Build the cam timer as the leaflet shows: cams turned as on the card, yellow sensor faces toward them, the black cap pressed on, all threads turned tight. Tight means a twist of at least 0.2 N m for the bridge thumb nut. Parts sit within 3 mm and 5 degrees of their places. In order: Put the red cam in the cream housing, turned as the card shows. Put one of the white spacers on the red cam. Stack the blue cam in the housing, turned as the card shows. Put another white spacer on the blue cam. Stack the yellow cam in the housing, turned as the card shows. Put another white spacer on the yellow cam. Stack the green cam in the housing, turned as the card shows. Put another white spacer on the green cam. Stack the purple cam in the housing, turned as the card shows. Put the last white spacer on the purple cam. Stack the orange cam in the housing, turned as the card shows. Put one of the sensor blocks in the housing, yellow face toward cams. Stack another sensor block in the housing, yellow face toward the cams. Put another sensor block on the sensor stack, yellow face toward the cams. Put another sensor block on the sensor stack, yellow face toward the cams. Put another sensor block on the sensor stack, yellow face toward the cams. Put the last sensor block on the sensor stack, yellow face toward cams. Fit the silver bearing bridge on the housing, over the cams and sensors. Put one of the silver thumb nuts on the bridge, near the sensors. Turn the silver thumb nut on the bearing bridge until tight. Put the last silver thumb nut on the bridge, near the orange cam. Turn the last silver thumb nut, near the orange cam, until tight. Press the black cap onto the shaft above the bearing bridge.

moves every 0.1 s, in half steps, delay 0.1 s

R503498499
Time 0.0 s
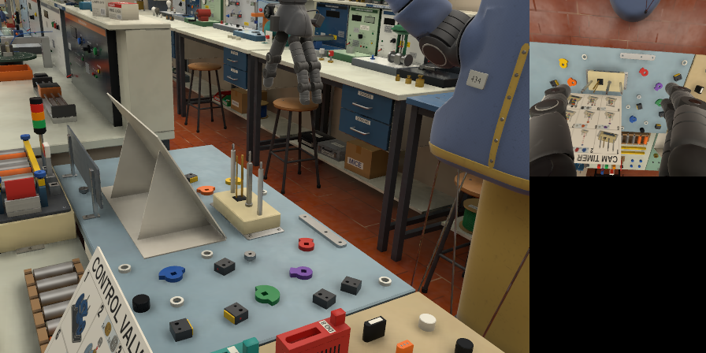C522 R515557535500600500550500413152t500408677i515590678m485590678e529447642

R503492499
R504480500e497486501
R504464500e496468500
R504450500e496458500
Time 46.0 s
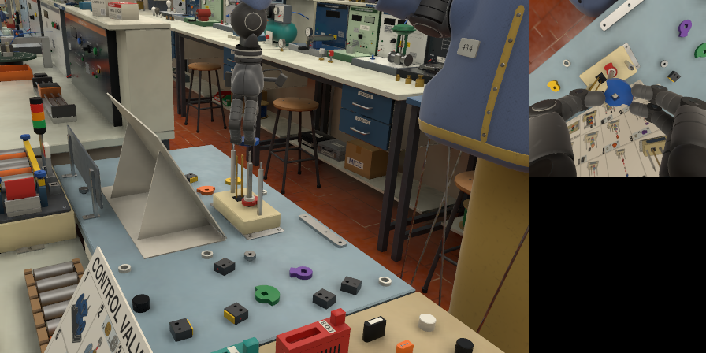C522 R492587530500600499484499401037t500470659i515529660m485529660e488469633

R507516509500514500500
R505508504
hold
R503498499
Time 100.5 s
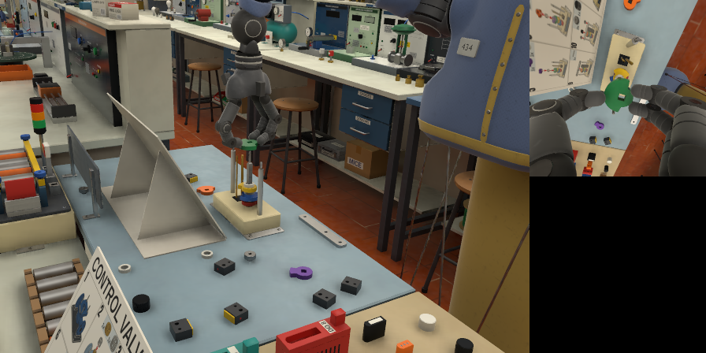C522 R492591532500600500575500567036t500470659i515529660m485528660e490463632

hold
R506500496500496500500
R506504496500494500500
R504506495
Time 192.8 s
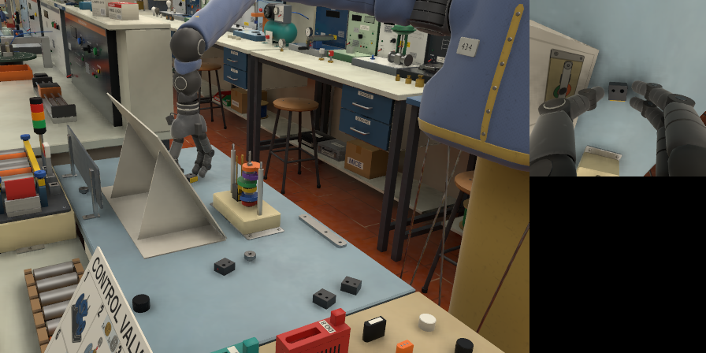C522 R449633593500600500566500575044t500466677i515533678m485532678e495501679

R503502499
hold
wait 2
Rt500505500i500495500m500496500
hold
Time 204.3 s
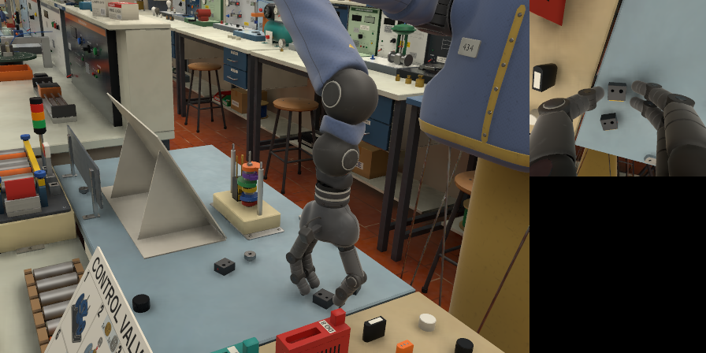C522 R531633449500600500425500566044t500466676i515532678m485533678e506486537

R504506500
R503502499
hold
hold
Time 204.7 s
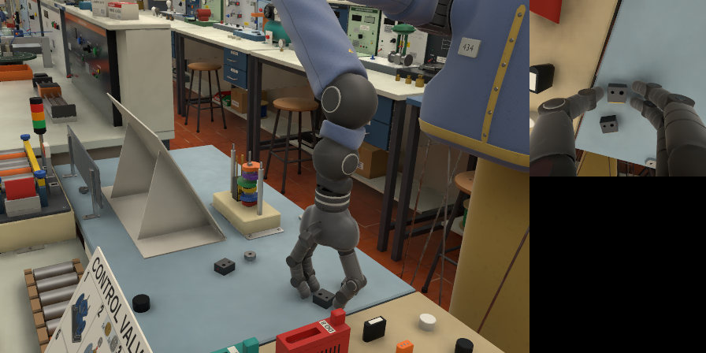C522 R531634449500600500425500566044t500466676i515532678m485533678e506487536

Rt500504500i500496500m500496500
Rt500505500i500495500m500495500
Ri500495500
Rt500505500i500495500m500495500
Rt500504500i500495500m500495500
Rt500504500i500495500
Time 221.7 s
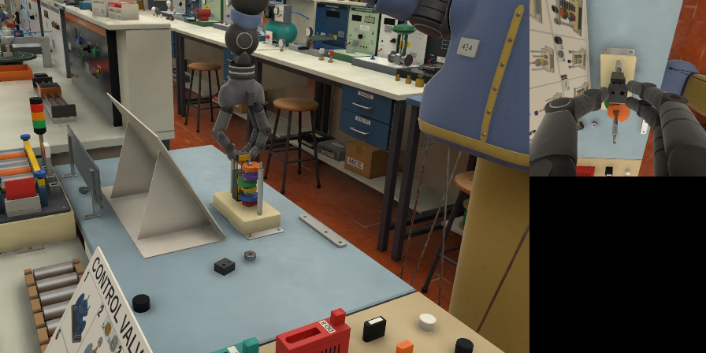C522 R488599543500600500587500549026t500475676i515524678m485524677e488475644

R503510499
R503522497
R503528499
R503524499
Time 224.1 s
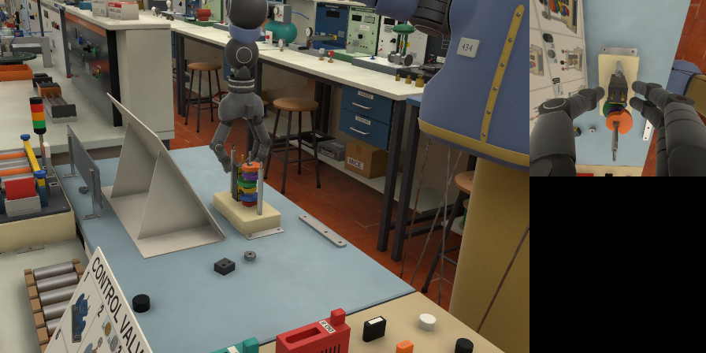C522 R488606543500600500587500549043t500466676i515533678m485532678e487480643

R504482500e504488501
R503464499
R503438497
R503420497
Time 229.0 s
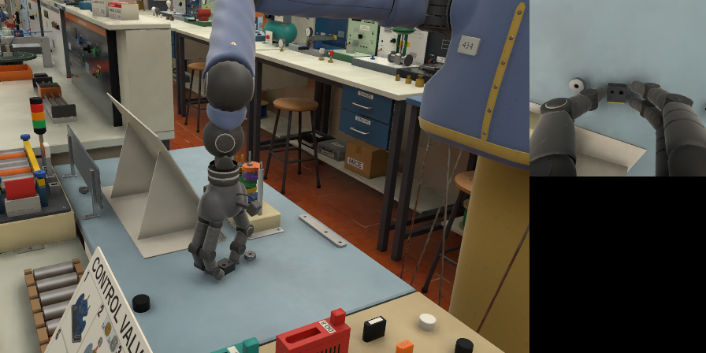C522 R483635474500600500436500423037t500470676i515529678m485529678e485507574

Rt500504500i500495500m500496500
Rt500504500i500495500
Rt500504500i500495500m500496500
Rt500499500i500501500m500496500
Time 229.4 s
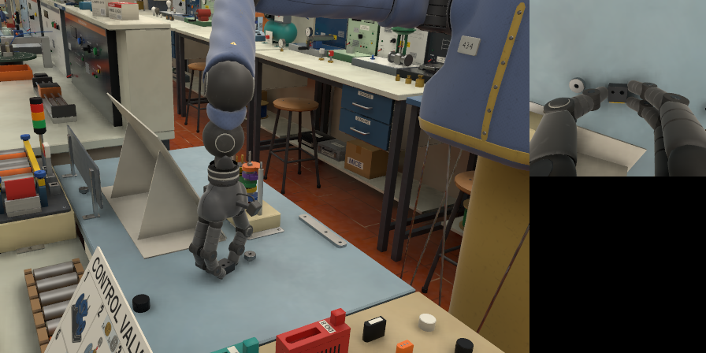C522 R483635474500600500436500423030t500473677i515525678m485526678e485507574

Rt500503499i500497499m500499500
Rt500511496i500492497m500494498
Rt500519493i500486495m500489496
Rt500520493i500485495m500487496
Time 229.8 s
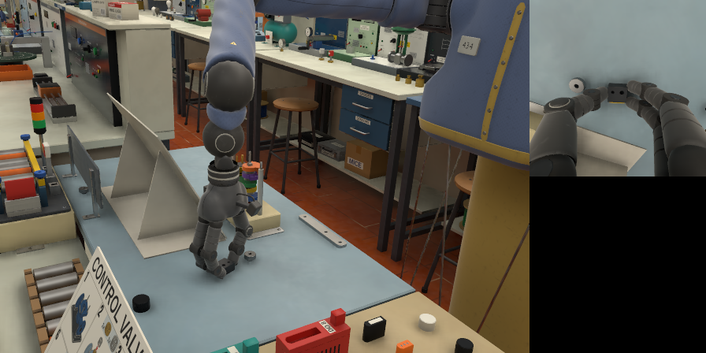C522 R483635474500600500436500423027t500474676i515524678m485525678e485507574

R502490501i500484495m500486495
R504476501499498502500
R503458508499488502500
R505444521500474500500
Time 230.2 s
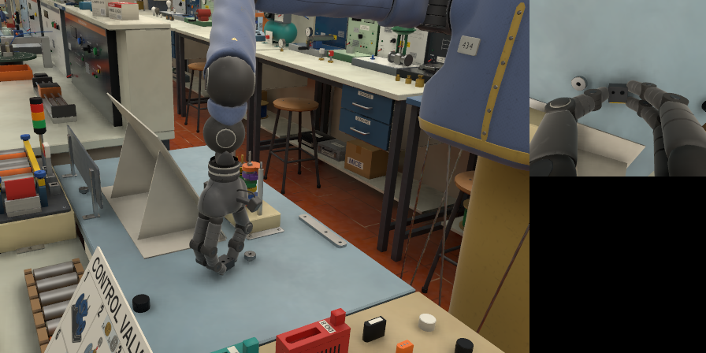C522 R483632475500600500438500422026t500475676i515524678m485524678e484506575

R505438536501460498500
R508442546501446498500e496444544
R505446553500438500500
R507450556502434501500
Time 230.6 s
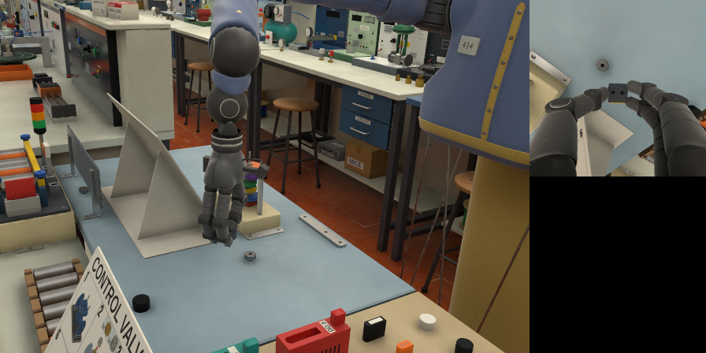C522 R484621482500600500462499408026t500475676i515524678m485524677e483495583

R507454556503434499500
R505454555501432498500e503452548
R500452556501434498500e505450549
R500452558503434499500e505452553
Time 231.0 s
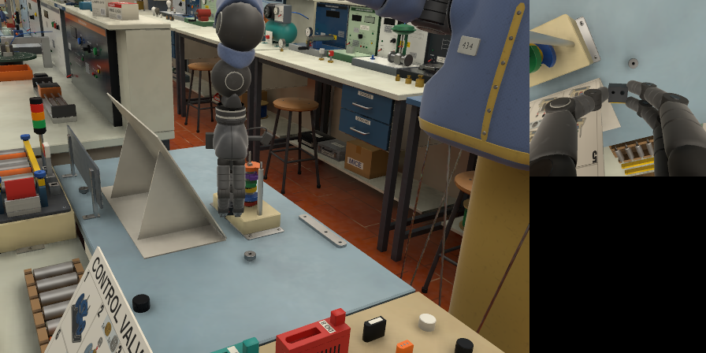C522 R484610496499600499518499402026t500475676i515524678m485524677e484484595

R500454556503434499500e507456550
R498454555501434498500e509460550
R496456554501434498500e510462553
R496458554500434500500e511464551
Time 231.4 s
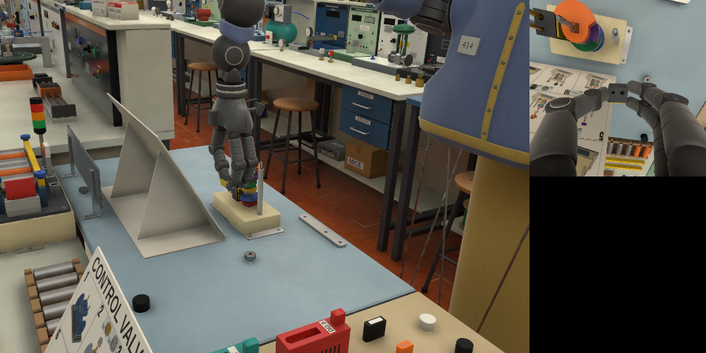C522 R484600508500600499563500422026t500475676i515524678m485524677e485473607

R498462555502432501500e511466549
R498464555502432501500e513468550
R500470558503434499500e512472552
R502472556501434498500e512476552
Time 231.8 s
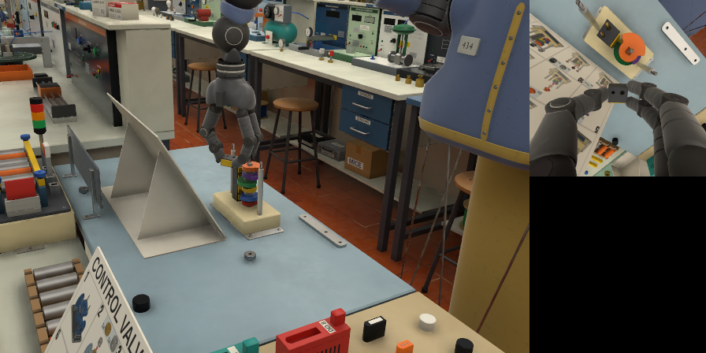C522 R483593521499600500593500463026t500475676i515524678m485524677e488465619

R507480556500434500500e512480552
R513486556500434500500e506504558
R516490553502438501500e499524559
R518496549502444501500
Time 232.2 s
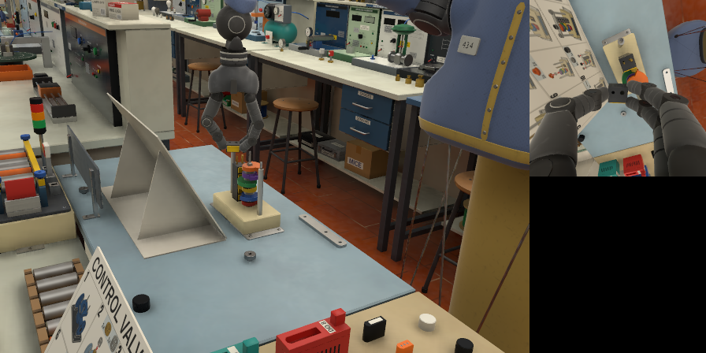C522 R484589533500600499599500512026t500475676i515524678m485524677e491461632

R517500541501452498500
R518506532501462498500
R515512523502472501500
R510516514502484501500
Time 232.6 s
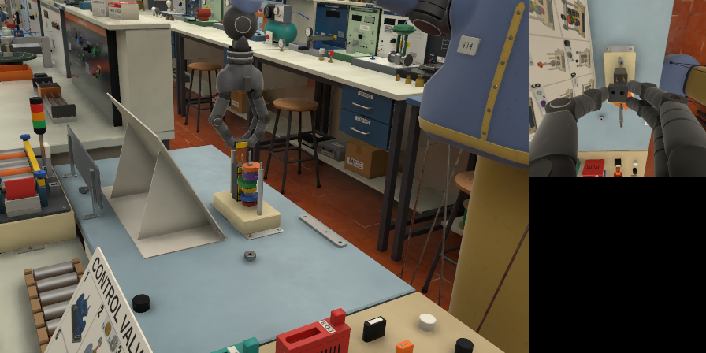C522 R487591542500600500590500545026t500475676i515524678m485524677e492463642

R506512507500492500500
R506506502500498500500
hold
hold
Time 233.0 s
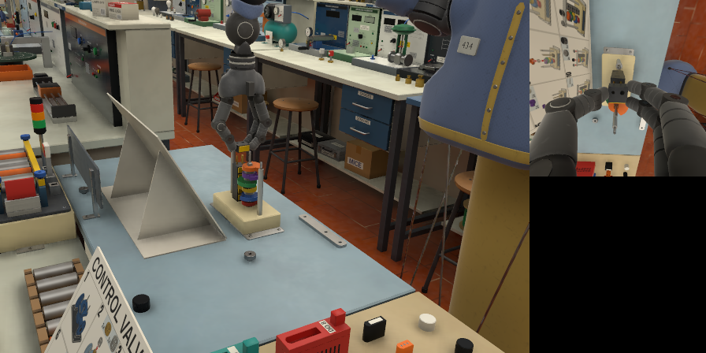C522 R488593543500600500587500549026t500475676i515524678m485524677e491464643

R503496499
R501500498
R501506498500504500500
R503508499
R503508499500502500500
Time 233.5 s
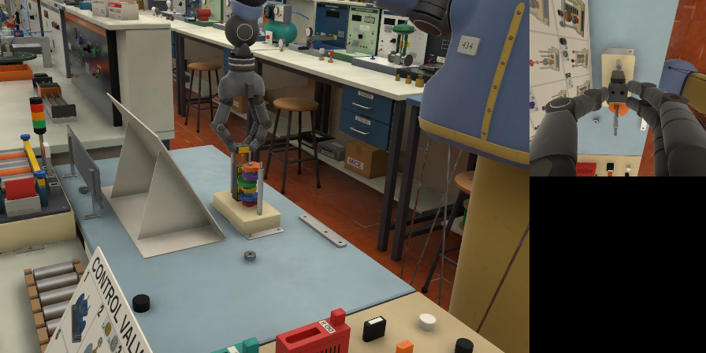C522 R488594543500600500588500548026t500475676i515524678m485524677e491465642

R503506499e498502499
R503508499
R503508499
R503510499
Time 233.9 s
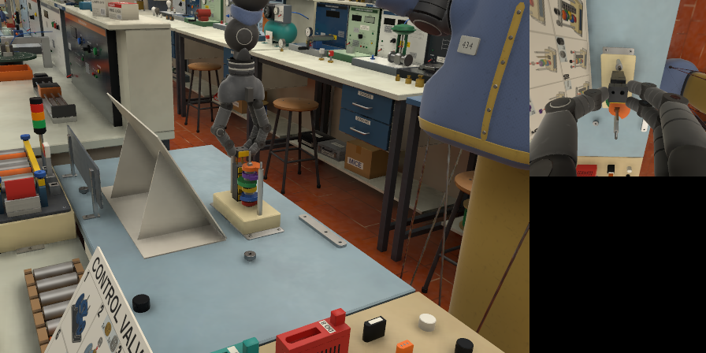C522 R488597543500600500588500547026t500475676i515524678m485524677e491466641

R503506499
hold
hold
hold
R503506499
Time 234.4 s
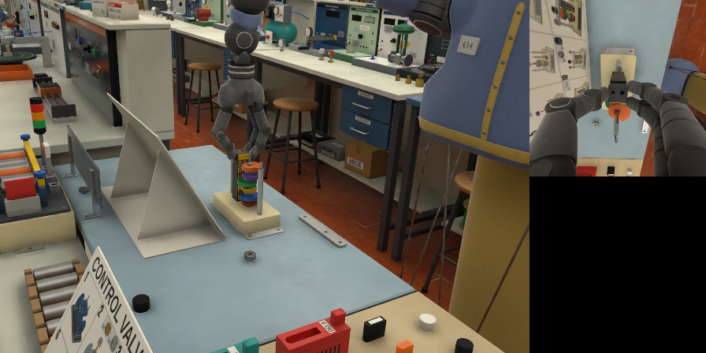C522 R488598543500600500588500547026t500475676i515524678m485524677e490467641

R503514499
R503514499
R503508499
hold
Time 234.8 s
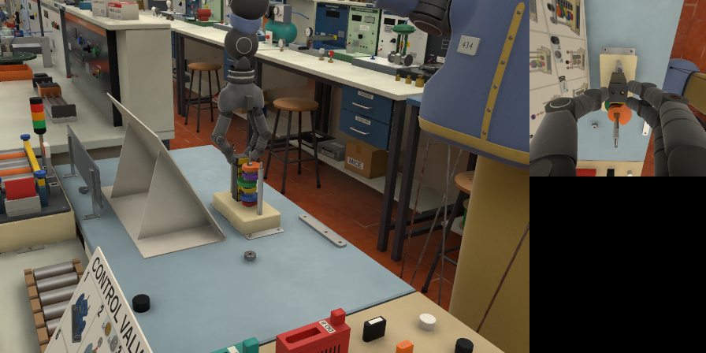C522 R488601543500600500588500547026t500475676i515524678m485524677e489468640

R504498500
hold
hold
Rt500515495i500487496
Rt500506500i500496500m500496500
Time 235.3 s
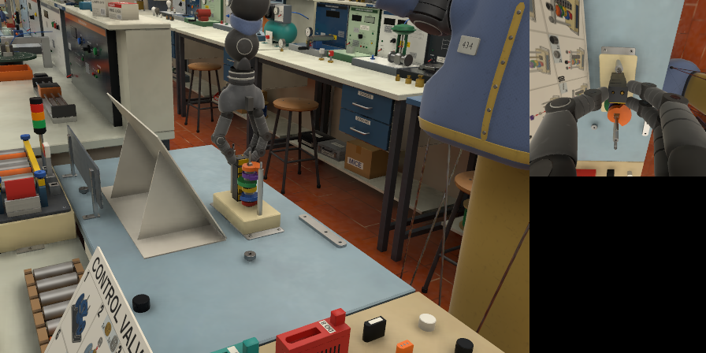C522 R488602543500600500588500547026t500475676i515524678m485524677e489469641

Rt500481508i500518506m500518506
Rt500450506i500546506m500545506
Rt500442501i500555502m500555502
Rt500453494i500548495m500547495
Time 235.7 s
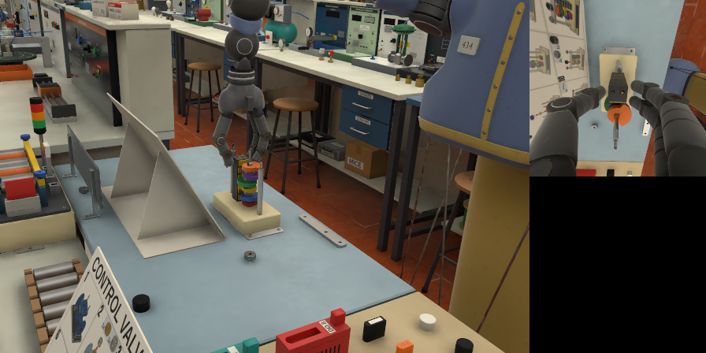C522 R488602543500600500588500547060t500458683i515540684m485540683e489469641

Rt500474493i500529493m500529494
hold
Rt500497499m500507498
Rt500502499i500498499m500497499
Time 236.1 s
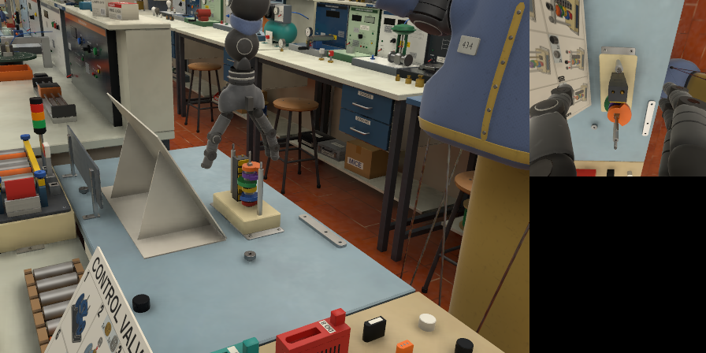C522 R488602543500600500588500547152t500410678i515588679m485588679e489469641

R503494499t500511499i500489499m500489499
R503490499t500510499i500489500
R503486499t500511499i500489499m500489499
R503482499t500507500i500489500m500489500
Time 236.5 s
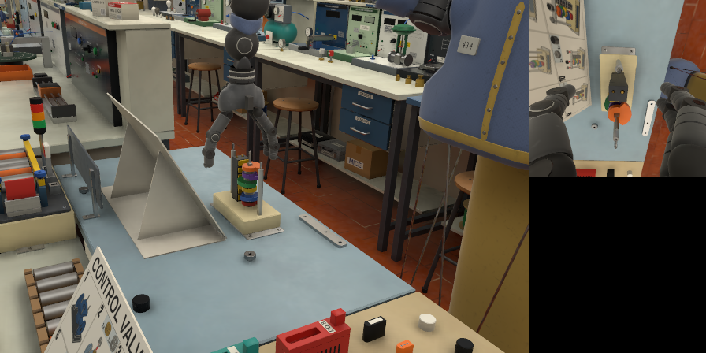C522 R488601543500600500588500547139t500419677i515580678m485580678e489468641

R503478499t500507500i500489500m500488500
R503476499t500505500i500488500m500488500
R504474501t500506500i500488500m500488500
R504470501t500507500i500488500m500488500e507486503
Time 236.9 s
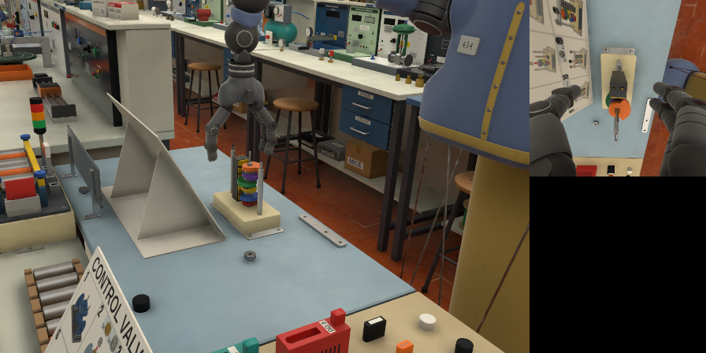C522 R488597543500600500588500547117t500427677i515567678m485567678e490467642

R503468499t500508500i500488500m500488500e509482505
R503468497t500509500i500488500m500488500
R505470498t500509500i500488497m500488497
R507470498t500509499i500488491m500488491
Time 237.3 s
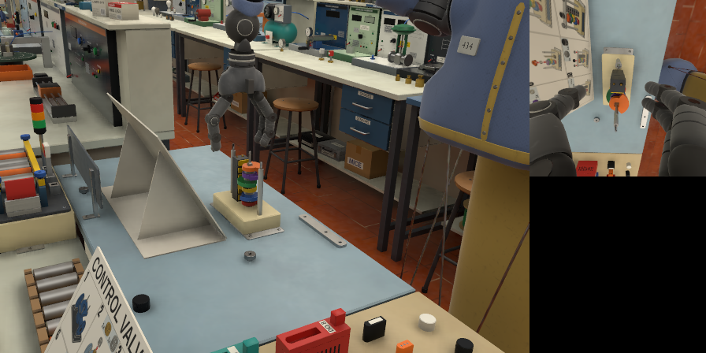C522 R488591543500600500588500547094t500436677i515553678m485553678e492463643

R513474499t500509499i500488486m500487485
R518480498t500509500i500488485m500488485
R520486497t500512495i500489490m500490490
R522490498t500512490i500496495m500497496
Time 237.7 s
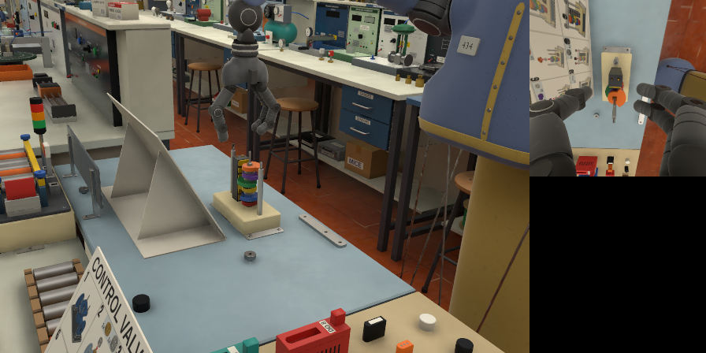C522 R490586543500600500588500547067t500447676i515537665m485536664e493460644

R527496497t500512486i500497499m500497499
R529500496t500512487
R534502496500498500500t500509494i500499500m500499500
R537504497t500502503i500495499m500495499e498500495
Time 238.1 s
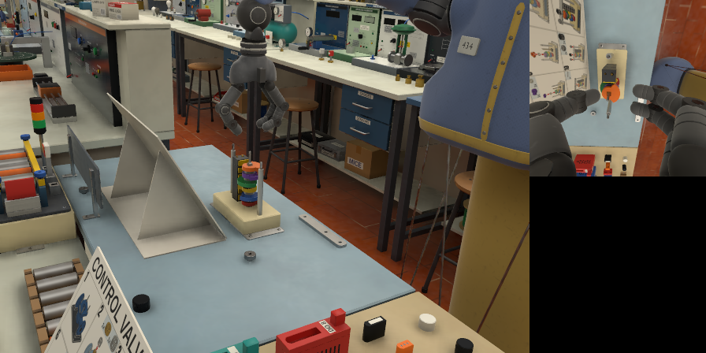C522 R494585543500600500588500547048t500461665i515531660m485531660e493460643

R539504498t500497502i500499500m500499500e499500491
R542504497t500500497e498502493
R546506496500498500500t500502495
R548506497t500504496
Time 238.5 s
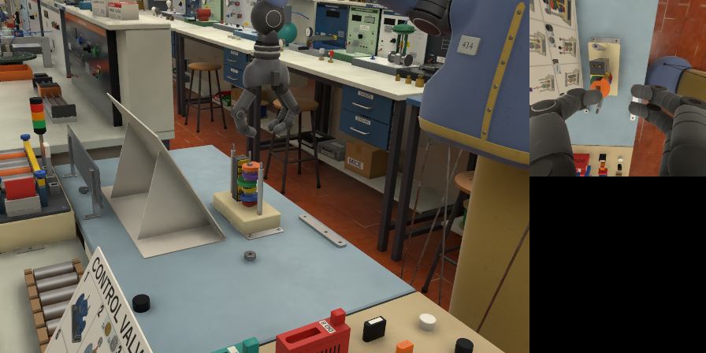C522 R503587542500600500588500548041t500465662i515529660m485529660e493459641

R547508494
R546512492
R544516491501498498500t500501500
R542520490
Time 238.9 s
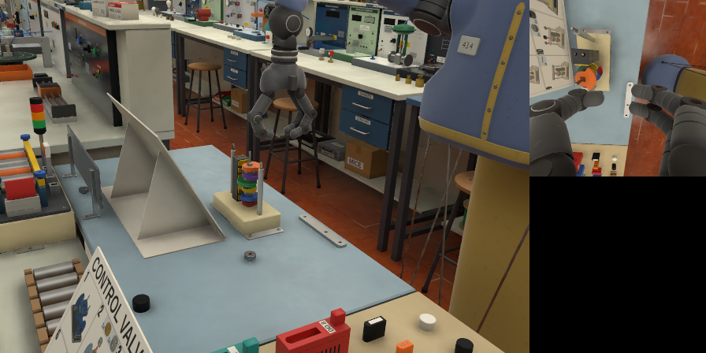C522 R512589541499600500587500549038t500468658i515529660m485529660e492460637

R539522487500498500500e491510473
R539524487e492510471
R537526486e489516472
R535528486e487522472
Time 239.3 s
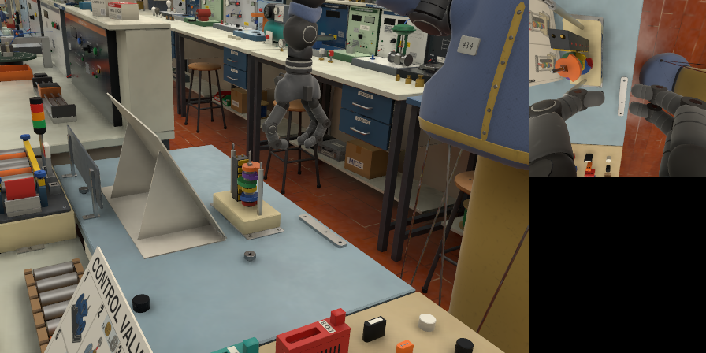C522 R521595539500600501586500550038t500469658i515529660m485529660e490461630

R532530484498498499500e490520470
R531532482e489524468
R529532481
R527534480
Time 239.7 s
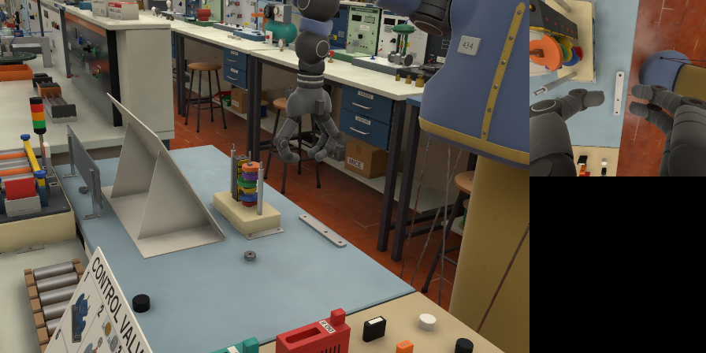C522 R527602535500600500586500551038t500469659i515529660m485529660e488465621

R523534479500500500500
R523534479
R520534480
R519534479
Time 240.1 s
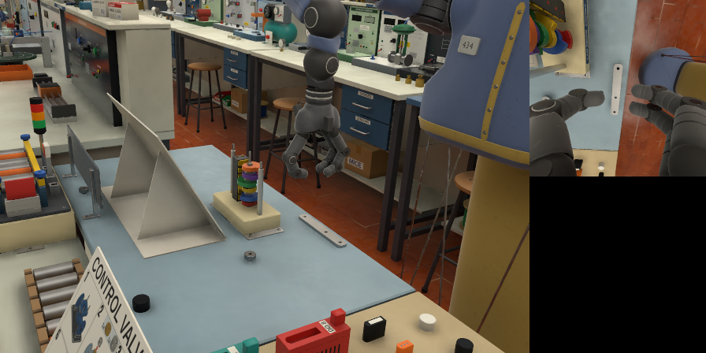C522 R532609531500600500586500551038t500469659i515529660m485529660e486471611

R515532478e496522466
R515532478e496524466
R513530482
R513528483
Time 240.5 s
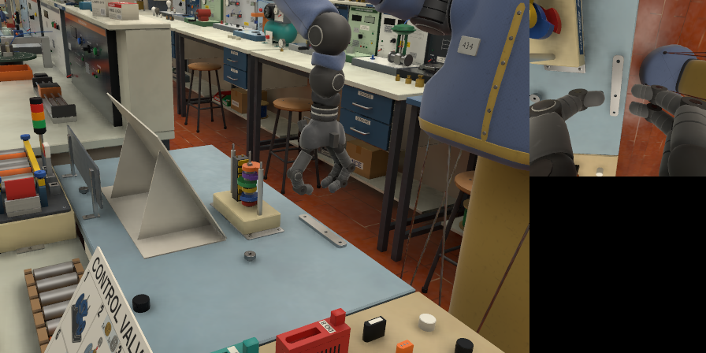C522 R535618526500600500586500551038t500469659i515529660m485529660e485476602

R509528486
R507526488
R508524490
R508522490
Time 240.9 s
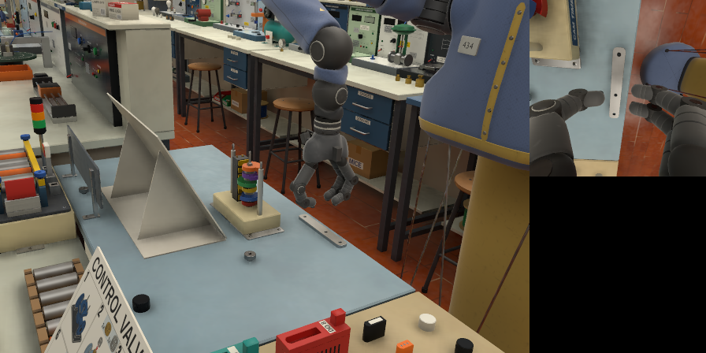C522 R537624523500600500586500551038t500469659i515529660m485529660e484482597

R505520491499502502500
R504518495
R503514497e496512499
R503512497e500510496
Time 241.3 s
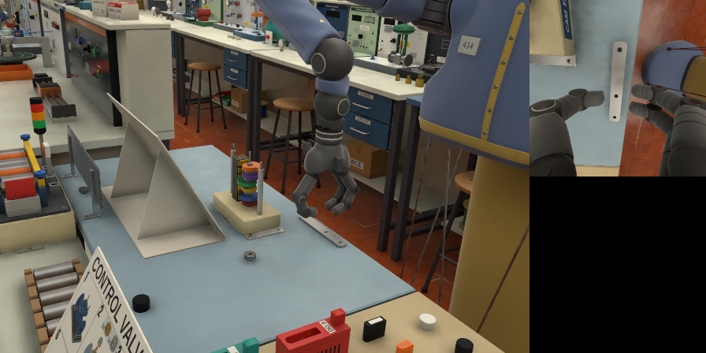C522 R537629521500600500586500550038t500469659i515529660m485529660e483486594

R503512499e498510499
R504510500
R503506499
R503504499
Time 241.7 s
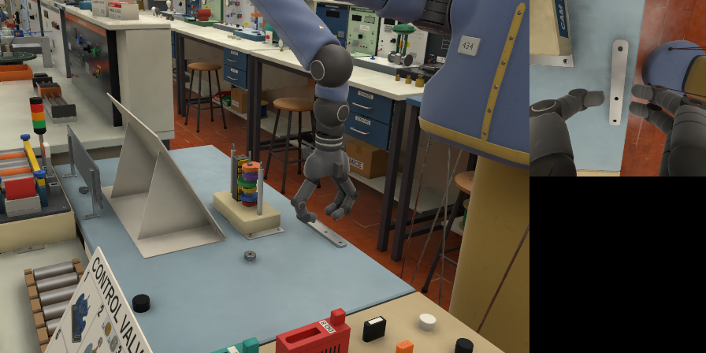C522 R537632521500600500586500550038t500469659i515529660m485529660e483487592

hold
hold
hold
R504504500
R503510499
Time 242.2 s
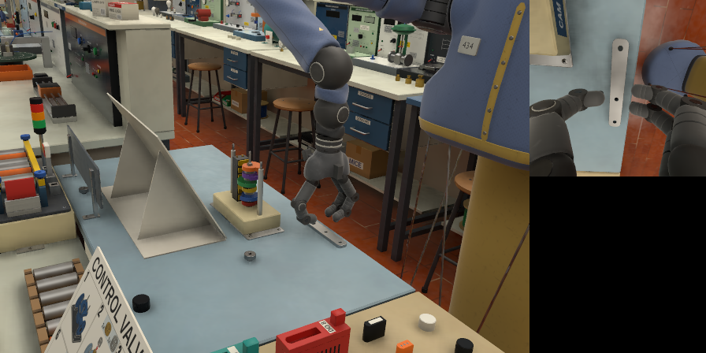C522 R538633521500600500586500550038t500469659i515529660m485529660e483488592

R503516499500502500500
R503520499
R502520501
R502516501
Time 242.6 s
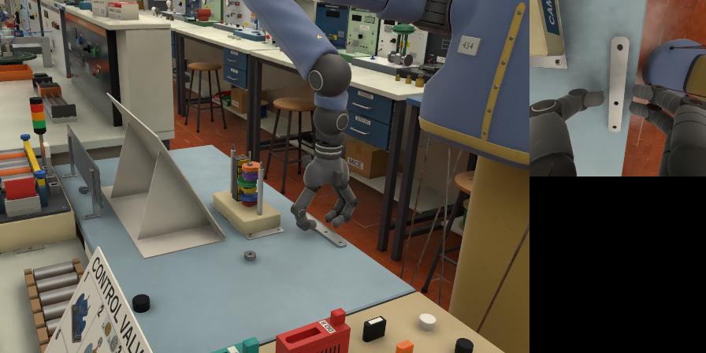C522 R538637521500600500587500550038t500469659i515529660m485529660e483491591

R503512499
R503508499
hold
hold
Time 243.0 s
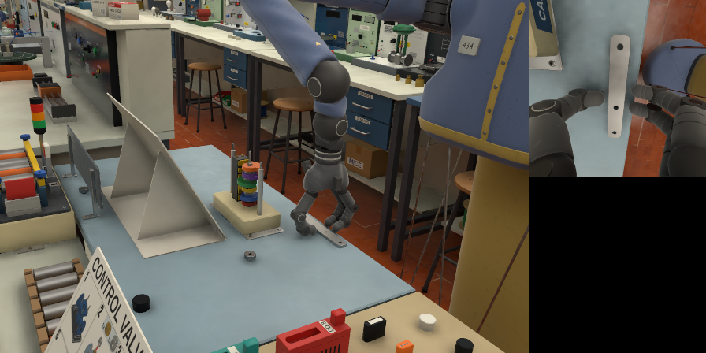C522 R538640521500600500587500549038t500469658i515529660m485529660e482494591

Rt500504500i500496500m500496500
Rt500505500i500495500m500495500
hold
Rt500503500i500495500m500495500
Rt500502500i500495500m500495500
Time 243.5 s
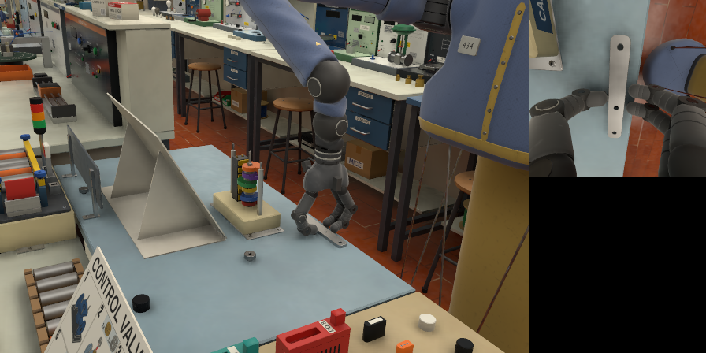C522 R538640521500600500587500549029t500473658i515525660m485525660e482494591

Rt500502500i500495500
Rt500503500i500495500m500495500
Rt500504500i500495500m500495500
Rt500499500i500499500m500500501
Rt500502499i500498499m500499499
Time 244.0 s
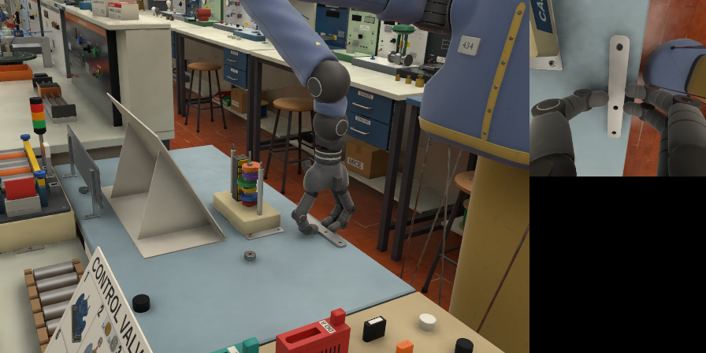C522 R538640521500600500587500550022t500475659i515519661m485519661e482494591

Rt500505497i500496498m500497498
Rt500507496i500495497m500495497
R503496499
R502484501t500507498i500493498m500494498
R501466503i500494498
R497444507500498500500t500507498i500494498e506456524
